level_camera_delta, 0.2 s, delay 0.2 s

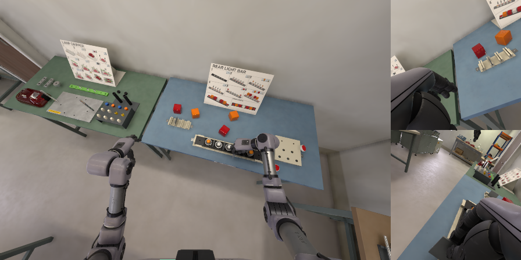R 253 813 208, -12 99 -11, -96 -10 25, 0, tips 15 41 124, 21 53 126, 5 53 125, -12 43 55, -28 40 51. L -309 661 181, 0 100 0, 0 0 -100, 96, tips 15 12 123, 26 -105 124, 5 -106 125, -16 -106 122, -40 -102 103. Base. Head 0 66. Camera 892, 0 91 41, 100 0 0

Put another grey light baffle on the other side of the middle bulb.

R505502514500500500500t505530485i498479490m500488494r500500500l500499500 L500500500t500500500i500500500m500500500 B500500500
